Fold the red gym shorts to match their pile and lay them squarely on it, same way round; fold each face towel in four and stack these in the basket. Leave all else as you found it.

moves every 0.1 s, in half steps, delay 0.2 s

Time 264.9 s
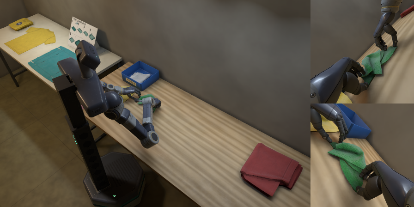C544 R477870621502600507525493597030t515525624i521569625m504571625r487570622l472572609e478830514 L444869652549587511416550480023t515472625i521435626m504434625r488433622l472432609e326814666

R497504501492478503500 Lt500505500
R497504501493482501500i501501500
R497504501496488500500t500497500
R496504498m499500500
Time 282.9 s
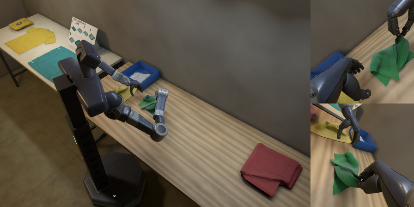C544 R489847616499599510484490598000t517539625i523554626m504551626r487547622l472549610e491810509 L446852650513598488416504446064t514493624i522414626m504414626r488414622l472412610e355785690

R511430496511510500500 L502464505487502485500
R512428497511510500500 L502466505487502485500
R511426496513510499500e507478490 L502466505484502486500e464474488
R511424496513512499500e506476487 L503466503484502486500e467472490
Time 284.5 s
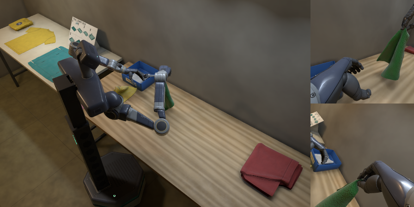C544 R501785616508589544513455588000t517542624i523556627m505540622r487547622l472549610e496790504 L452826653547571447417516447063t515492624i521414625m504414625r488414622l472412609e335768683

R505462498506504501500 L504494500493500492500
R503468499506504501500 L503496499494500495500
R501482498 L503498499
L501498498499500497500
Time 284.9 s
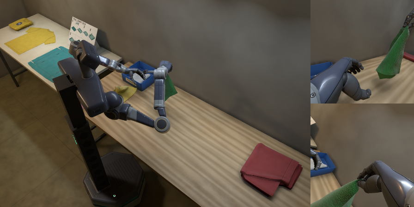C544 R503776617510587548517451585000t516542624i524556627m505540622r487547622l472549610e497787505 L454825653550564443417517447063t515492624i521414625m504414625r488414622l472412609e337767684

R499498497
L498500499500500500500
hold
hold
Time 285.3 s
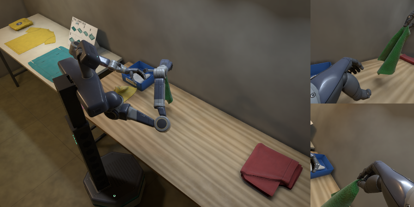C544 R503774617510586549518450585000t516542624i524556627m505540622r487547622l472549610e497787505 L454825653551563442417518446063t515492624i521414625m504414625r488414622l472412609e337768684

hold
hold
hold
B499499501
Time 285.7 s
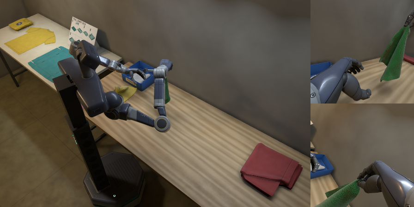C544 R503774617510586549518450585000t516542624i524556627m505540622r487547622l472549610e497787505 L454825653551563442417517446063t515492624i521414625m504414625r488414622l472412609e337768684

L499498497 B494492508
B487480519
B479468530
B473460537
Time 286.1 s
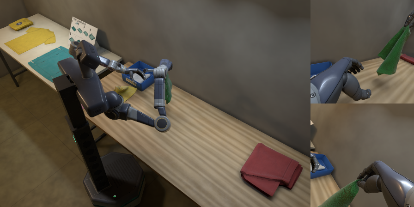C544 R502775617509587549516450585000t516542624i524556627m505540622r487547622l472549610e498787503 L453825652552563442418517445063t515492624i521414625m504414625r488414622l472412609e333768678

B469454542
B469452545
B470453544
B473459539
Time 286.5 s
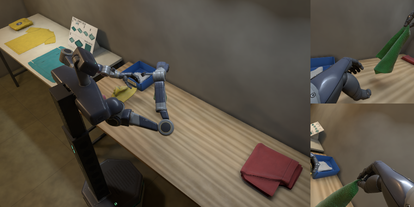C544 R494774607504586550506450586000t517542624i524556627m505540622r487547622l472549610e505787495 L442824636559563449425518436063t515492624i521414625m504414625r488414622l472412609e319768647

B478467531
B485478522
R496500505 B493489511
hold
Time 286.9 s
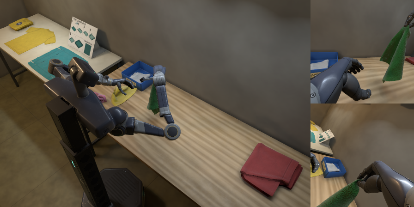C544 R490774599498586550497450586000t517542624i524556627m505540622r487547622l472549610e511787490 L434824622564563456433517428063t515492624i521414625m504414625r488414622l472412609e311768623

hold
hold
hold
hold
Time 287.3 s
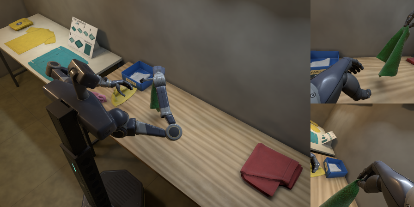C544 R489775600497587550495450587000t517542624i524556627m505540622r487547622l472549610e512787490 L433825622564563457434517427063t515492624i521414625m504414625r488414622l472412609e311768622

hold
hold
hold
hold
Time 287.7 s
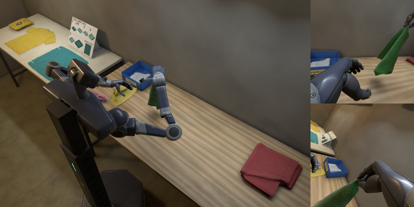C544 R489774599497586550496450586000t517542624i524556627m505540622r487547622l472549610e512787489 L433824621564563457434517427063t515492624i521414625m504414625r488414622l472412609e311768621

hold
hold
hold
hold
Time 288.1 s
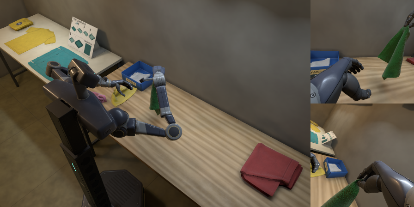C544 R489774599497587550496450586000t517542624i524556627m505540622r487547622l472549610e512787489 L433825622564563457434517427063t515492624i521414625m504414625r488414622l472412609e311768621

hold
hold
hold
hold
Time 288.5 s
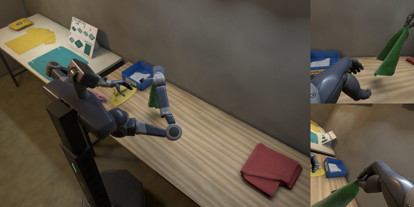C544 R489774599497586550495450586000t517542624i524556627m505540622r487547622l472549610e512787489 L433825622564563457434517427063t515492624i521414625m504414625r488414622l472412609e311768621

hold
hold
hold
hold
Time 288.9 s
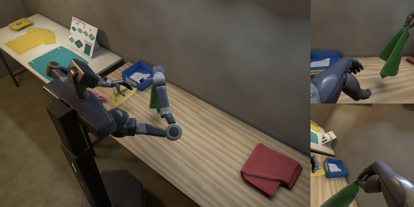C544 R489774599497586550496450586000t517542624i524556627m505540622r487547622l472549610e512787489 L433825622564563457434517427063t515492624i521414625m504414625r488414622l472412609e311768621

hold
hold
hold
hold
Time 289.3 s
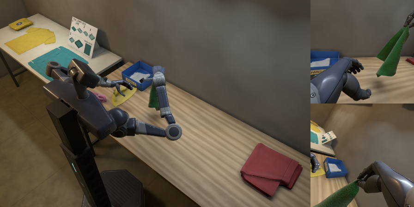C544 R489774599497586550496450586000t517542624i524556627m505540622r487547622l472549610e512787489 L433825622564563457434517427063t515492624i521414625m504414625r488414622l472412609e311768621

hold
hold
hold
hold
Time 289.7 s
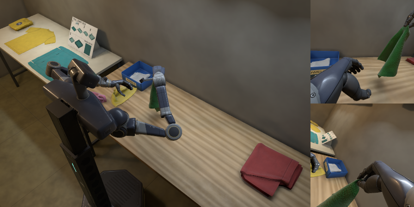C544 R489774599497586550496450586000t517542624i524556627m505540622r487547622l472549610e512787489 L433825622564563457434517427063t515492624i521414625m504414625r488414622l472412609e311768621

hold
hold
hold
hold
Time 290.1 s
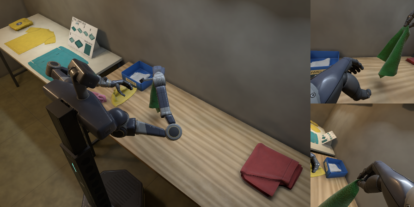C544 R489774599497586550496450586000t517542624i524556627m505540622r487547622l472549610e512787489 L433825622564563457434517427063t515492624i521414625m504414625r488414622l472412609e311768621

hold
hold
hold
hold
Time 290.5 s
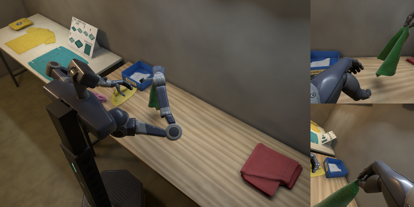C544 R489774599497586550496450586000t517542624i524556627m505540622r487547622l472549610e512787489 L433825622564563457434517427063t515492624i521414625m504414625r488414622l472412609e311768621

hold
hold
hold
hold
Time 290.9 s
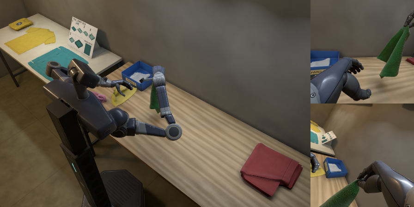C544 R489774599497586550496450586000t517542624i524556627m505540622r487547622l472549610e512787489 L433825622564563457434517427063t515492624i521414625m504414625r488414622l472412609e311768621

hold
hold
hold
hold
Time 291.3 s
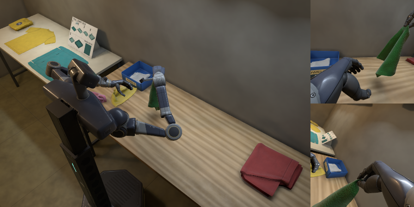C544 R489774599497586550496450586000t517542624i524556627m505540622r487547622l472549610e512787489 L433825622564563457434517427063t515492624i521414625m504414625r488414622l472412609e311768621

hold
hold
hold
hold
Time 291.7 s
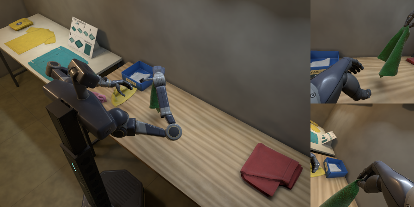C544 R489774599497586550496450586000t517542624i524556627m505540622r487547622l472549610e512787489 L433825622564563457434517427063t515492624i521414625m504414625r488414622l472412609e311768621

hold
hold
hold
hold
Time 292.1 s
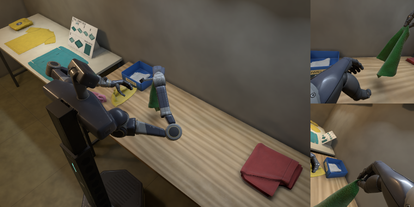C544 R489774599497586550496450586000t517542624i524556627m505540622r487547622l472549610e512787489 L433825622564563457434517427063t515492624i521414625m504414625r488414622l472412609e311768621

hold
hold
hold
hold
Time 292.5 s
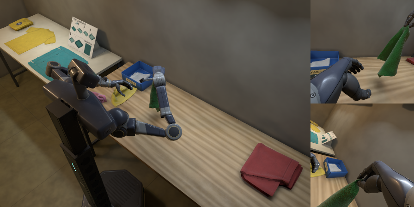C544 R489774599497586550496450586000t517542624i524556627m505540622r487547622l472549610e512787489 L433825622564563457434517427063t515492624i521414625m504414625r488414622l472412609e311768621

hold
hold
hold
hold
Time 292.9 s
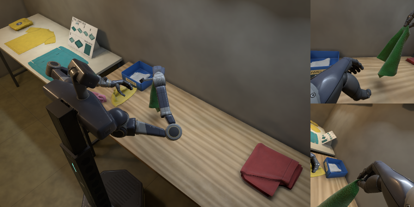C544 R489774599497586550496450586000t517542624i524556627m505540622r487547622l472549610e512787489 L433825622564563457434517427063t515492624i521414625m504414625r488414622l472412609e311768621

hold
hold
hold
hold
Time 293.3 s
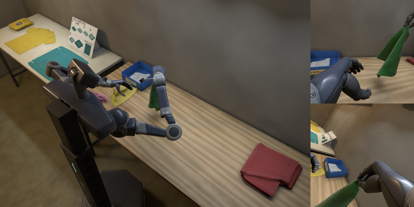C544 R489774599497586550496450586000t517542624i524556627m505540622r487547622l472549610e512787489 L433825622564563457434517427063t515492624i521414625m504414625r488414622l472412609e311768621

hold
hold
hold
hold
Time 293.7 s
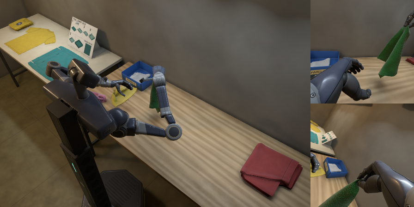C544 R489774599497586550496450586000t517542624i524556627m505540622r487547622l472549610e512787489 L433825622564563457434517427063t515492624i521414625m504414625r488414622l472412609e311768621

hold
hold
hold
hold
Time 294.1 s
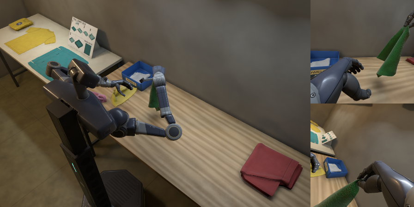C544 R489774599497586550496450586000t517542624i524556627m505540622r487547622l472549610e512787489 L433825622564563457434517427063t515492624i521414625m504414625r488414622l472412609e311768621

hold
hold
hold
hold
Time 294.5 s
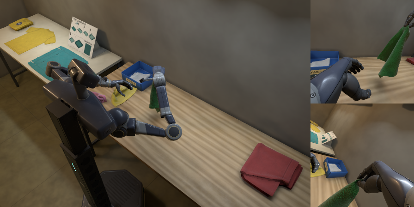C544 R489774599497586550496450586000t517542624i524556627m505540622r487547622l472549610e512787489 L433825622564563457434517427063t515492624i521414625m504414625r488414622l472412609e311768621

hold
hold
hold
hold
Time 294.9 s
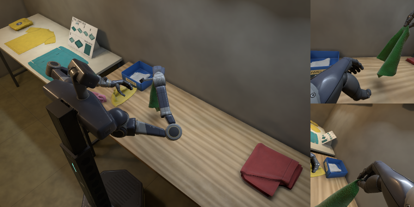C544 R489774599497586550496450586000t517542624i524556627m505540622r487547622l472549610e512787489 L433825622564563457434517427063t515492624i521414625m504414625r488414622l472412609e311768621

hold
hold
hold
hold
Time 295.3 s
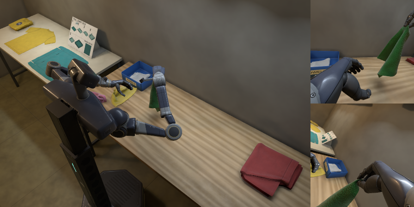C544 R489774599497586550496450586000t517542624i524556627m505540622r487547622l472549610e512787489 L433825622564563457434517427063t515492624i521414625m504414625r488414622l472412609e311768621

hold
hold
hold
hold
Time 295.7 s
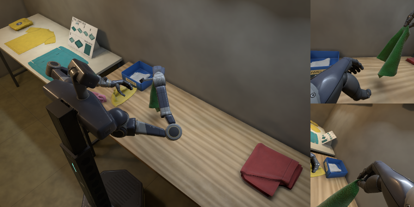C544 R489774599497586550496450586000t517542624i524556627m505540622r487547622l472549610e512787489 L433825622564563457434517427063t515492624i521414625m504414625r488414622l472412609e311768621

hold
hold
hold
hold
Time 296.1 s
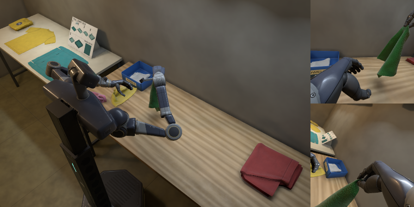C544 R489774599497586550496450586000t517542624i524556627m505540622r487547622l472549610e512787489 L433825622564563457434517427063t515492624i521414625m504414625r488414622l472412609e311768621

hold
hold
hold
hold
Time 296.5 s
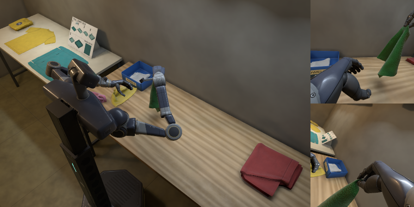C544 R489774599497586550496450586000t517542624i524556627m505540622r487547622l472549610e512787489 L433825622564563457434517427063t515492624i521414625m504414625r488414622l472412609e311768621

hold
hold
hold
hold
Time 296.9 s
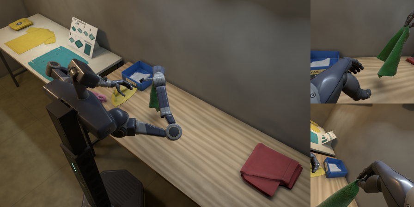C544 R489774599497586550496450586000t517542624i524556627m505540622r487547622l472549610e512787489 L433825622564563457434517427063t515492624i521414625m504414625r488414622l472412609e311768621

hold
hold
hold
hold
hold
